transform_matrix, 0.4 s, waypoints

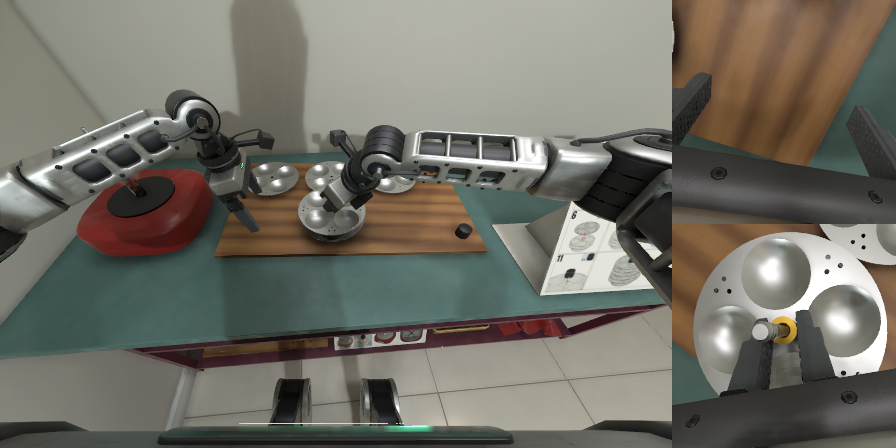R 490 7 86, 35 38 -86, 74 -68 1, 21. L 472 181 94, 4 -17 -98, -98 -17 -1, 110. Base. Head 0 50. Camera 117 0 454, 64 0 -77, 0 -100 0
right matrix: 0.577 0.736 0.354 0.490 0.633 -0.677 0.376 0.007 0.516 0.007 -0.857 0.086; gripper: 0.021
left matrix: 0.171 -0.985 0.035 0.472 -0.970 -0.174 -0.170 0.181 0.174 -0.005 -0.985 0.094; gripper: 0.110
base: 0.000 0.000 0.000
head: -0.002 0.871

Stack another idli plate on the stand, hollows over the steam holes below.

right matrix: 0.577 0.736 0.353 0.481 0.634 -0.677 0.375 -0.004 0.515 0.007 -0.857 0.120; gripper: 0.036
left matrix: 0.171 -0.985 0.035 0.471 -0.970 -0.174 -0.170 0.182 0.174 -0.005 -0.985 0.096
